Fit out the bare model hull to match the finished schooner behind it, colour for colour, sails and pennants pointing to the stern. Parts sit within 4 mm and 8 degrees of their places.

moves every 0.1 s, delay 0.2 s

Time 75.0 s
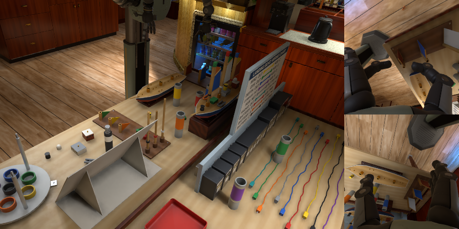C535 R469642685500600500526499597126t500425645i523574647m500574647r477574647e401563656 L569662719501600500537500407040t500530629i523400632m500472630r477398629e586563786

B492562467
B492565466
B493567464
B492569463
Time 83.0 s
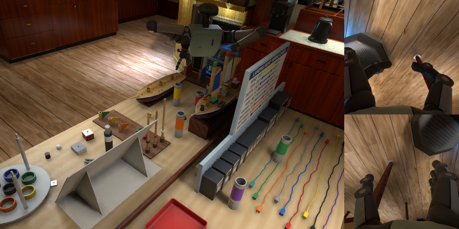C535 R540739781500600500574500567126t500425645i523574647m500574647r477574647e468661796 L642759755500600500481500402040t500530629i523400632m500472630r477398629e694660801

hold
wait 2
R500502501 L500502501
R500505501e500506499 L500505501e499506499
R500509501e501510499 L501509501e499510500
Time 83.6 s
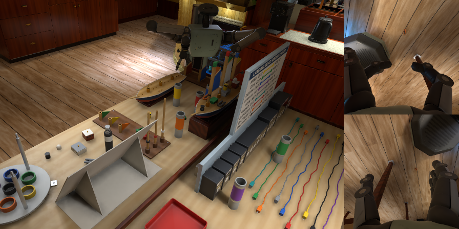C535 R540740781500600500574500567126t500425645i523574647m500574647r477574647e468661796 L642760755500600500481500402040t500530629i523400632m500472630r477398629e694661801

R500511501e501513500 L501512501e500513500
R501514501e501515499 L500514501e500516499
R501517501e501518499 L500517501e499519499
R500521501e501521499 L500521500e499522499
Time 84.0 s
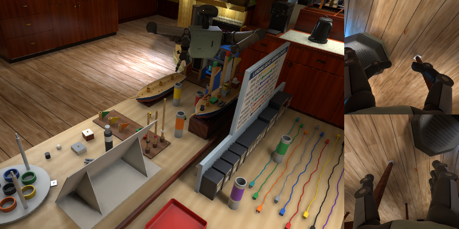C535 R540743781500600500574500567126t500425645i523574647m500574647r477574647e468665796 L642764755500600500481500402040t500530629i523400632m500472630r477398629e694664801

R500523501e500523498 L500523500e499524498
R500524501e500523497 L500524501e500523498
R500521501e500521498 L501521501e500521499
R500520501e501520499 L501520501e499520499
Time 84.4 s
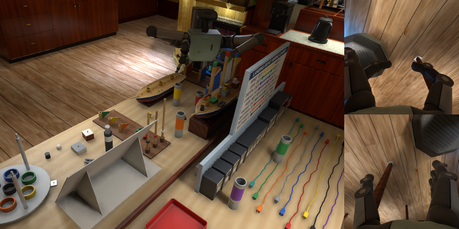C535 R540753781500600500574500567126t500425645i523574647m500574647r477574647e468674795 L642773755500600500481500402040t500530629i523400632m500472630r477398629e694673801

R501519500e501520499 L500519501e499520499
R501519500e501520499 L500519500e499521499
R500520501e500521499 L500520500e499522499
R500518501e500520500 L500518501e500520500
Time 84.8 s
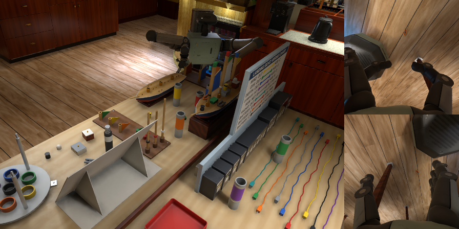C535 R540762781500600500574500567126t500425645i523574647m500574647r477574647e469683795 L642782755500600500481500402040t500530629i523400632m500472630r477398629e694682801

R500519501e500520500 L500519501e500521500
R500521501e501521499 L501521501e500522499
R500520501e501521499 L501520501e499521499
R501518500e501520499 L500519500e499520500
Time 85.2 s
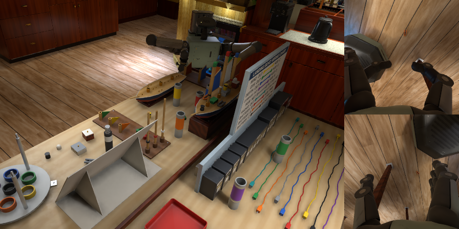C535 R540771781500600500574500567126t500425645i523574647m500574647r477574647e468692795 L642791755500600500481500402040t500530629i523400632m500472630r477398629e694691801

R500520500e501521499 L500520500e499521499
R500520501e500521499 L500520501e500521499
R500519501e500520499 L500519501e500521499
R500517501e501519500 L500517501e500519500
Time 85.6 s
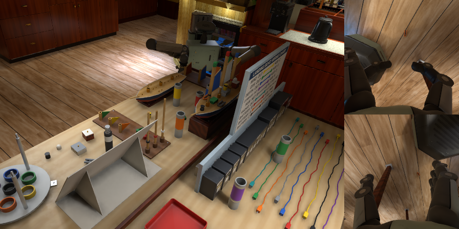C535 R540780781500600500574500567126t500425645i523574647m500574647r477574647e469701795 L642800755500600500481500402040t500530629i523400632m500472630r477398629e694700801

R500519501e501520499 L500519500e499520500
R500520501e501521499 L500520500e499521499
R501519500e501520499 L501519501e500521499
R501519500e501520499 L501519501e500521500
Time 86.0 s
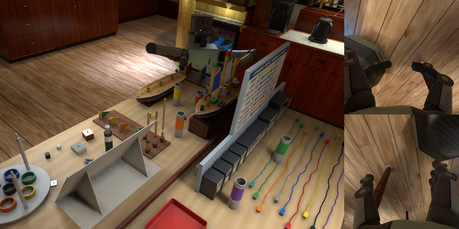C535 R540789781500600500574500567126t500425645i523574647m500574647r477574647e468709795 L642809755500600500481500402040t500530629i523400632m500472630r477398629e694709801

R500520501e500521499 L500520501e499521499
R500520501e500521499 L500520500e499521499
R500519501e500520500 L500519500e499521499
R500520501e501521499 L500520501e499521499
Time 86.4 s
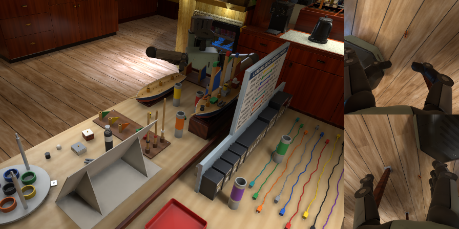C535 R540796781500600500574500567126t500425645i523574647m500574647r477574647e469718795 L642817755500600500481500402040t500530629i523400632m500472630r477398629e694718801

R500519501e500520499 L500519501e500520499
R500518500e501519499 L500518500e500520499
R500517500e501519500 L500517500e499519500
R500518501e501520500 L500518501e499520500
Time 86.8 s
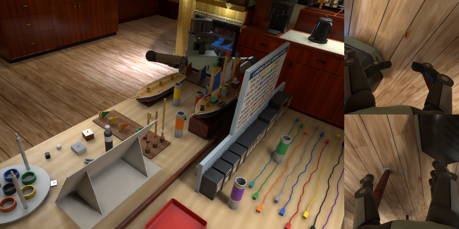C535 R540806781500600500574500567126t500425645i523574647m500574647r477574647e468727795 L642827755500600500481500402040t500530629i523400632m500472630r477398629e694726801

R500519501e501520500 L500519501e500521500
R500521500e501521499 L500521500e500522499
R501520500e501521499 L500520500e499521499
R501521501e501522499 L500521501e500522499
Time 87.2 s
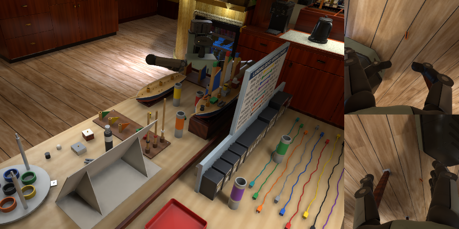C535 R540814781500600500574500567126t500425645i523574647m500574647r477574647e468736795 L642834755500600500481500402040t500530629i523400632m500472630r477398629e694735801

R500520501e500521500 L500520501e500521500
R500521501e500522499 L501521500e500522499
R500519500e500521499 L500519500e500521499
R500518500e500520500 L500519501e500520500
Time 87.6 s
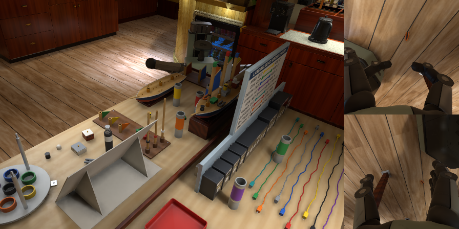C535 R540824781500600500574500567126t500425645i523574647m500574647r477574647e469745795 L642844755500600500481500402040t500530629i523400632m500472630r477398629e694744801

R500517501e500519500 L500517501e499519500
R500516501e501518500 L500516500e499519500
R500513500e501516501 L500513500e499517501
R500510500e501513501 L500510500e500513501
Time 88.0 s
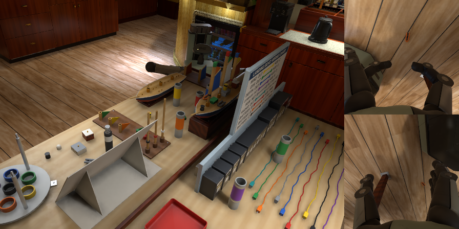C535 R540832781500600500574500567126t500425645i523574647m500574647r477574647e468754795 L642852755500600500481500402040t500530629i523400632m500472630r477398629e694753801

R500506501e500509499 L500506501
R500503501e500503499
Re501501499 L500501500
hold
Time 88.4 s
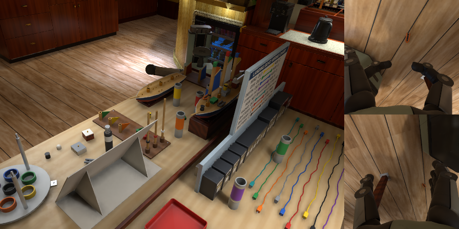C535 R540837781500600500574500567126t500425645i523574647m500574647r477574647e468759796 L642857755500600500481500402040t500530629i523400632m500472630r477398629e694758801

hold
hold
L500513499
L500527497
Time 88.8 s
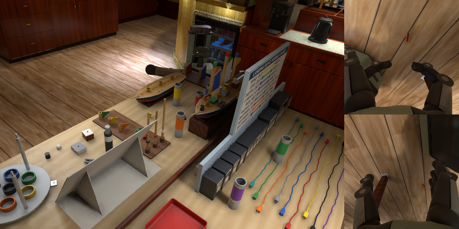C535 R540838781500600500574500567126t500425645i523574647m500574647r477574647e468759796 L642858755500600500481500402040t500530629i523400632m500472630r477398629e694759801

L501538495501501500500
L501543494
L500546493500501500500
L500546493500501500500e489526485
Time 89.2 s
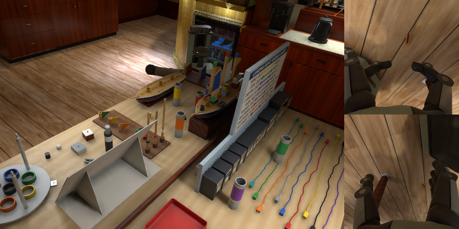C535 R540838781500600500574500567126t500425645i523574647m500574647r477574647e468759796 L642871753500600501480501402040t500530629i523400632m500472630r477398629e693764798

L500547493500501500500
L500546493500501500500
L501547493500501500500
L501547493500501500500
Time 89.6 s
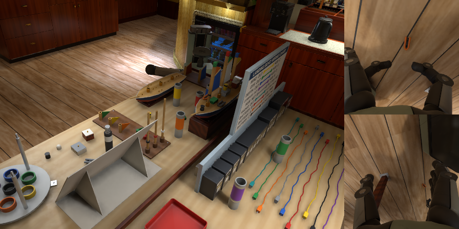C535 R540838781500600500574500567126t500425645i523574647m500574647r477574647e468759796 L642891750500600502479502402040t500530629i523400632m500472630r477398629e689776791

Re500500500 L500545493500501500500e490539492
L500541494500501500500e490536494
L500534495500501500500e489529495
L500525496
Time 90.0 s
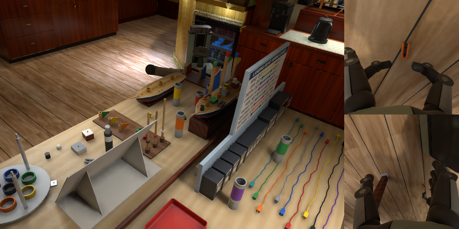C535 R540838781500600500574500567126t500425645i523574647m500574647r477574647e468759796 L642912747500600503477503403040t500530629i523400632m500472630r477398629e684791787

L500514498
hold
hold
hold
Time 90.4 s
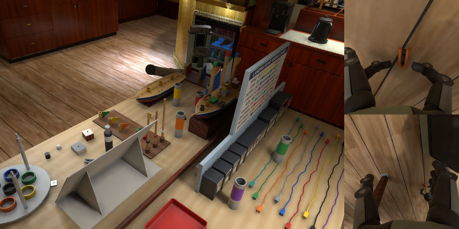C535 R540838781500600500574500567126t500425645i523574647m500574647r477574647e468759796 L642921746500600504476504403040t500530629i523400632m500472630r477398629e681801785

hold
L498509499
L497519498500501499500
L498520499
L500513499
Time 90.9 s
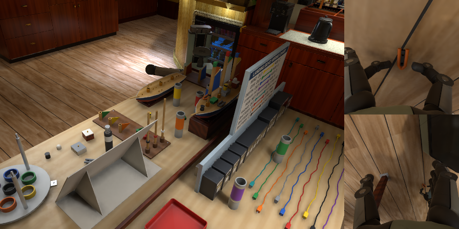C535 R540838781500600500574500567126t500425645i523574647m500574647r477574647e468759796 L641924745501600503476503403040t500530629i523400632m500472630r477398629e680802785

L500507500
hold
hold
hold
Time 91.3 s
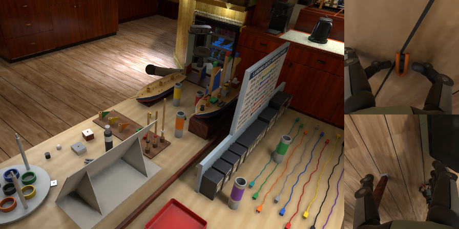C535 R540838781500600500574500567126t500425645i523574647m500574647r477574647e468759796 L641929745501600504476504403040t500530629i523400632m500472630r477398629e677807785

hold
hold
L500498499
hold
L500499500
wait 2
L500499501t500499500i500497497
L500498501500499501500t500497500i500498498m500504499r500501501
Lt500498500i500497497m500501500r500500499
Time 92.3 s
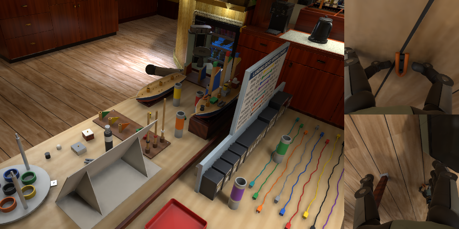C535 R540838781500600500574500567126t500425645i523574647m500574647r477574647e468759796 L641929745501600503476504403040t500530629i523400632m500472630r477398629e677806785

Lt500495500i500497497m500504500r500500499
Lt500493501m500506501r500499499
Lt500490500m500510500
Lt500490500m500512500
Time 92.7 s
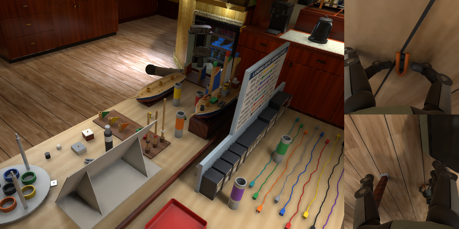C535 R540838781500600500574500567126t500425645i523574647m500574647r477574647e468759796 L641929745500600503477503403036t500528628i523401632m500474630r477399630e678806785

Lt500492500m500505500
Lt500504499m500501499
Lt500502498i500498498m500505497r500503503
Lt500500496i500501501m500510494r500506505
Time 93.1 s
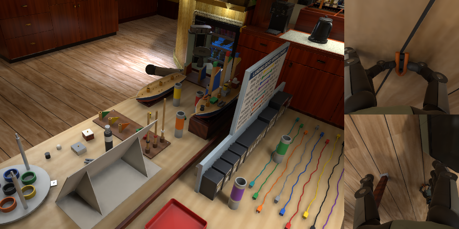C535 R540838781500600500574500567126t500425645i523574647m500574647r477574647e468759796 L641929745500600503476503403021t500520630i523401633m500481632r477397629e678806785

Lt500497497i500504503m500510495r500506505
L500499500t500494498i500506504m500508497r500506505
Li500506504m500508497r500506505
Lt500493498i500507504r500506505
